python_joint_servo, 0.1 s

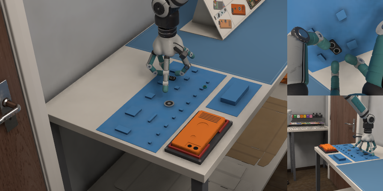R joints -6 68 67 0 46 -12, 714 64 20, -1 0 -100, 95 30 -1, 40, tips 0 -28 133, 113 -37 129, 17 23 133, -16 22 133, -113 -37 129. Torso joints 818. Base. Camera -211 1068 874, 60 -57 -57, -72 -69 -6
arm.servo_j([-0.097, 1.183, 1.168, -0.001, 0.796, -0.206])
arm.gripper.move(0.040)
arm.move_thumb(0.000, -0.028, 0.133)
arm.move_index(0.113, -0.037, 0.129)
arm.move_middle(0.017, 0.023, 0.133)
arm.move_ring(-0.016, 0.022, 0.133)
arm.move_little(-0.113, -0.037, 0.129)
torso.move(0.818)
base.move(0.000, 0.000, 0.000)

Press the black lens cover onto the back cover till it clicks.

arm.servo_j([-0.096, 1.186, 1.167, -0.004, 0.789, -0.204])
arm.move_middle(0.017, 0.022, 0.133)
arm.move_ring(-0.017, 0.023, 0.133)
